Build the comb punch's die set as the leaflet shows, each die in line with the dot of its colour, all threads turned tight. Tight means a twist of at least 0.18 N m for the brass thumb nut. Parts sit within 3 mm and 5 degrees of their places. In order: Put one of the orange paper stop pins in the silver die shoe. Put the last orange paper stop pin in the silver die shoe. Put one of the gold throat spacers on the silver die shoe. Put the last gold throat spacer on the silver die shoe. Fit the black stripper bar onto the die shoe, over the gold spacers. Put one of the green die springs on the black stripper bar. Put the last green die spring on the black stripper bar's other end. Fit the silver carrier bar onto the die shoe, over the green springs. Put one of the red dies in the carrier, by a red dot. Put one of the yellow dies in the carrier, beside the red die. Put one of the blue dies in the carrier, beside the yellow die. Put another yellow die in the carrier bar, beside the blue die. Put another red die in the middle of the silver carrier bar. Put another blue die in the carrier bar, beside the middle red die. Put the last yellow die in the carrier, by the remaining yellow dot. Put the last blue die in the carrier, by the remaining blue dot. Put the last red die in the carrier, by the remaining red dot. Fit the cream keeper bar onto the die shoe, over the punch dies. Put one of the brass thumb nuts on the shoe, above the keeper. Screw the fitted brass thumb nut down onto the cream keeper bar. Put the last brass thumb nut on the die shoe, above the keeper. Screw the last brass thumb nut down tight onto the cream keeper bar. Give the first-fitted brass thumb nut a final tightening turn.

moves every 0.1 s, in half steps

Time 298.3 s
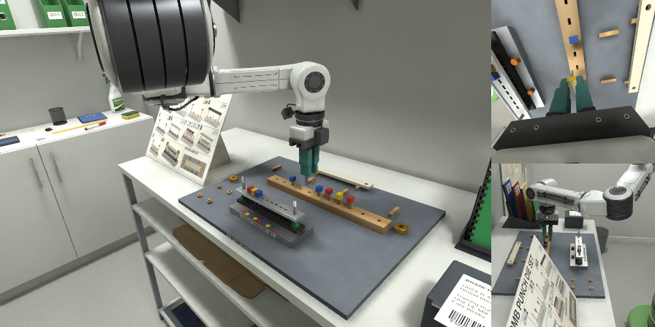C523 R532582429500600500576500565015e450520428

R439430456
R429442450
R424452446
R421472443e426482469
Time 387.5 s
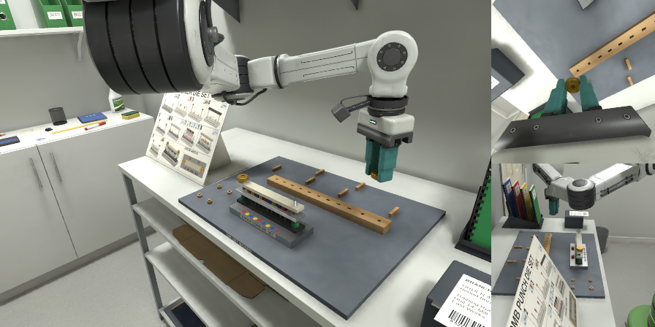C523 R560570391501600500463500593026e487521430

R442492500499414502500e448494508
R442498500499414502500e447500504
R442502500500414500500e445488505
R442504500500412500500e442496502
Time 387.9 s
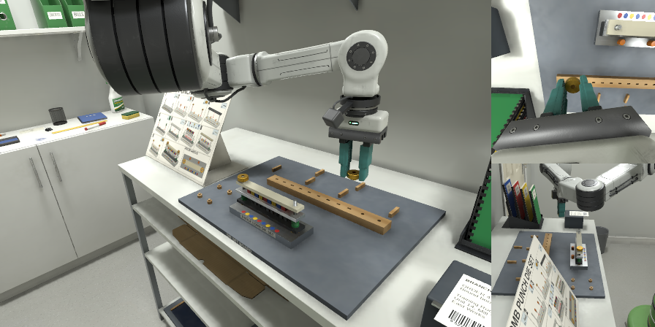C523 R547569391500600501415500552026e476519432

R442506500498412499500e438516494
R442510500498414499500e440516490
R442514500499414502500e440498495
R445516499499414502500e441504491
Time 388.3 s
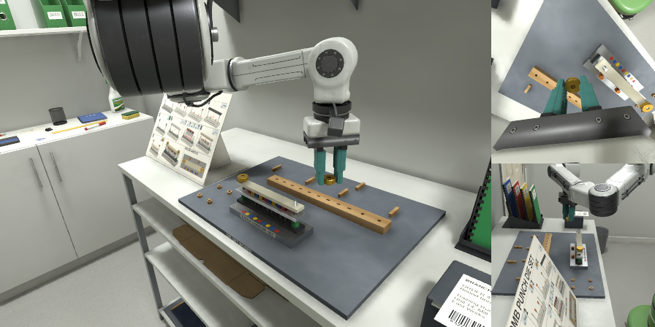C523 R535572391500600500401500490026e462521430

R444518501500414500500e436520483
R444520501500416500500e432530477
R447522500500422500500
R458520497500438500500
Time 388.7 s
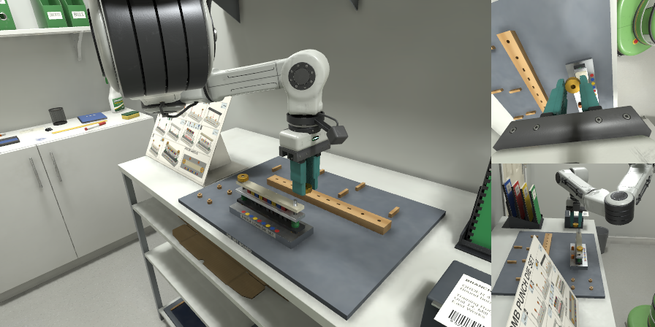C523 R523576391500600500425500434026e448527426

R472516500500458500500
R485510499499478502500
hold
hold
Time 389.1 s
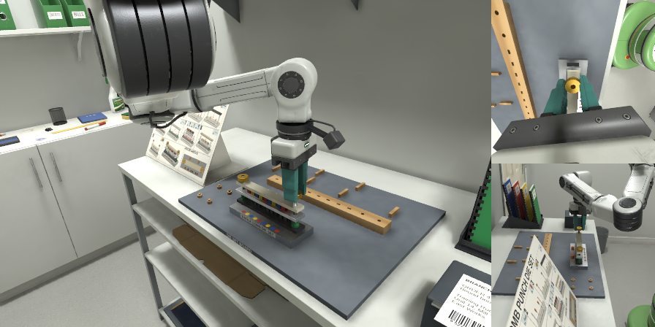C523 R519579391500600500440500420026e443530423

hold
hold
R500500500
R500502500
R500504500
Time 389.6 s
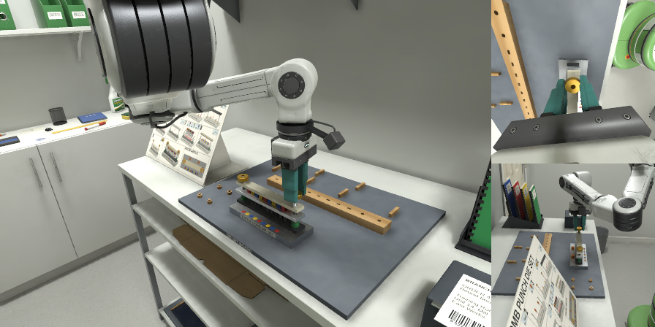C523 R519579391500600500440500420026e443530423

R500506500
R500508500
R500508500
R500506500
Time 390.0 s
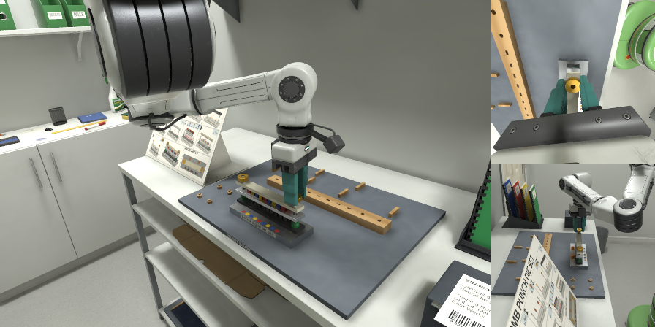C523 R519581391500600500440500420026e443531422

R500506500
hold
hold
hold
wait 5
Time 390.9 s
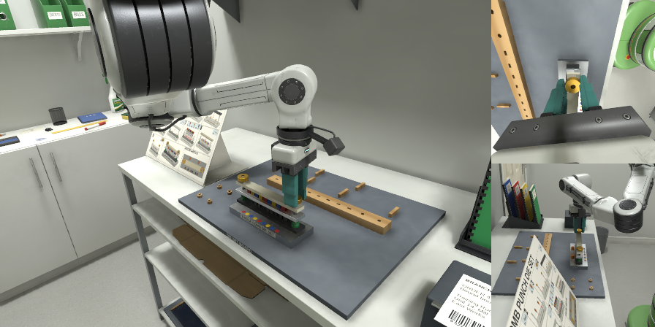C523 R519582391500600499440499420026e443532422

R502500501501544498500
R502500501501590498500
R502500501501608498500e505446521
R500500500500610500500
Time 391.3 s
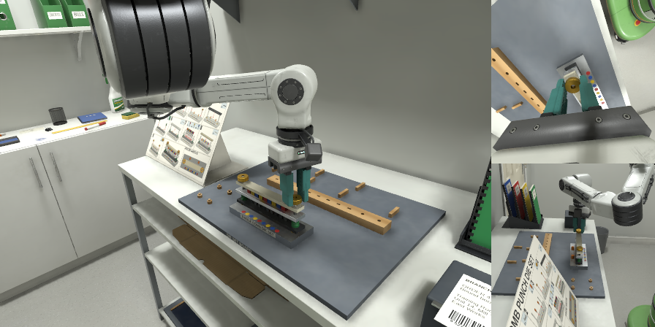C523 R519582391500600500405500470026e443525425

R500500500500610500500
R500500500500610500500
R500500500500608500500e512452515
R500500500501608498500
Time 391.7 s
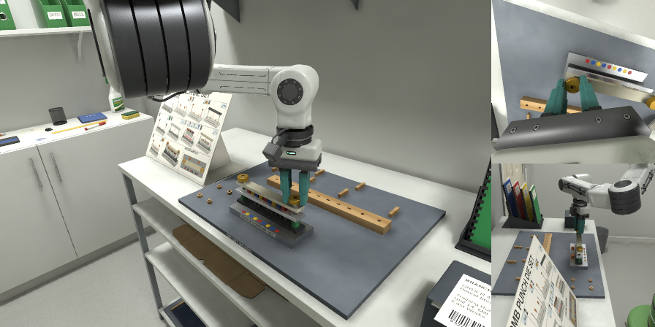C523 R519582391500600500413500549026e445515428

R500500500501608498500e501486503
R500498500500608500500e502496501
R500498500500608500500e499508497
R500500500500608500500
